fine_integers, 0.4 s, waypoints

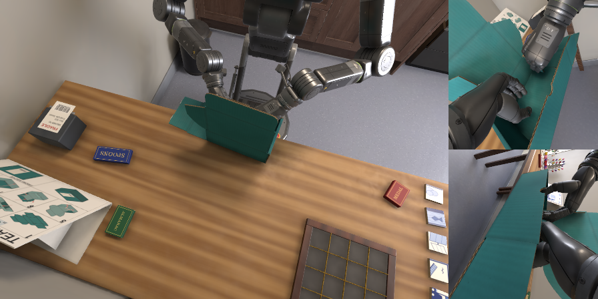R 446 -94 853, 68 -16 -71, 27 96 4, 0, tips 8 40 122, 17 52 124, 7 45 62, -10 43 56, -22 42 51. L 430 36 881, 13 -14 -98, -63 75 -19, 29, tips 15 -25 124, 21 -69 125, 4 -69 125, -12 -70 121, -27 -71 110. Base. Camera 852 40 1590, -40 -10 -91, -28 96 1
44622,-9407,85293,3430,23440,-884,0,795,4013,12204,1674,5219,12372,658,4530,6202,-996,4302,5588,-2172,4157,5109,42959,3554,88099,-10536,28644,-2730,2911,1468,-2474,12439,2087,-6875,12542,379,-6896,12520,-1241,-7005,12144,-2704,-7132,10951,0,0,0

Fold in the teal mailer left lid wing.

44308,-9576,83540,3350,23763,-1054,0,1917,7022,10704,2294,2450,10703,655,4481,6266,-1008,4328,5564,-2105,4071,5170,43875,3544,84539,-9192,29977,-364,3674,1462,-2079,12438,2088,-7267,12542,379,-7177,12520,-1249,-7240,12145,-2753,-7746,10867,1,1,-3
